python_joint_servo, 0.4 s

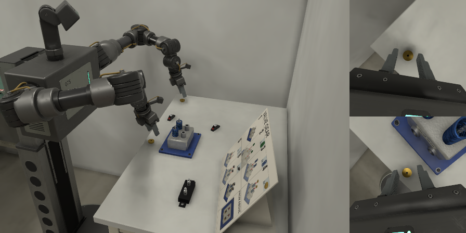R joints 104 -10 -103 109 -60 -10 -30, 395 127 67, 18 30 -94, 86 -51 0, 43. L joints 124 84 -128 117 -78 -16 -23, 406 573 50, 25 18 -95, 59 -81 0, 44. Torso joints 723. Base. Camera 848 -981 830, -26 83 -50, 95 30 0
right.servo_j([1.820, -0.180, -1.805, 1.910, -1.052, -0.166, -0.525])
right.gripper.move(0.043)
left.servo_j([2.157, 1.468, -2.234, 2.045, -1.354, -0.278, -0.398])
left.gripper.move(0.044)
torso.move(0.723)
base.move(0.000, 0.000, 0.000)

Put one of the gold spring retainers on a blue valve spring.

right.servo_j([1.788, -0.196, -1.827, 1.923, -1.046, -0.205, -0.521])
